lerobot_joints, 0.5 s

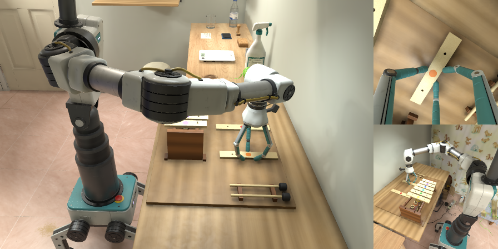R joints 105 40 -109 80 -82 77 -52, 628 -191 23, 0 -1 -100, 0 -100 1, 39, tips 0 -28 199, 21 13 198, -21 13 198. Torso joints 252. Base. Camera 433 -977 699, -2 82 -57, 100 3 0
{"j1.pos": 105.1, "j2.pos": 40.1, "j3.pos": -109.0, "j4.pos": 79.9, "j5.pos": -82.2, "j6.pos": 77.4, "j7.pos": -51.8, "grip.pos": 22, "thumb_x.pos": 0.0, "thumb_y.pos": -28.0, "thumb_z.pos": 198.6, "index_x.pos": 20.6, "index_y.pos": 13.3, "index_z.pos": 197.9, "middle_x.pos": -20.8, "middle_y.pos": 13.2, "middle_z.pos": 198.1, "t1.pos": 251.8, "forward.pos": 0.0, "left.pos": 0.0, "turn_left.pos": 0.0}

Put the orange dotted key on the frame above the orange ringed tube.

{"j1.pos": 108.7, "j2.pos": 39.9, "j3.pos": -107.3, "j4.pos": 80.9, "j5.pos": -80.5, "j6.pos": 81.8, "j7.pos": -50.7, "grip.pos": 12, "thumb_x.pos": 0.0, "thumb_y.pos": -19.3, "thumb_z.pos": 197.2, "index_x.pos": 16.2, "index_y.pos": 7.2, "index_z.pos": 197.1, "middle_x.pos": -17.0, "middle_y.pos": 7.1, "middle_z.pos": 196.8, "t1.pos": 251.8, "forward.pos": 0.0, "left.pos": 0.1, "turn_left.pos": 0.0}
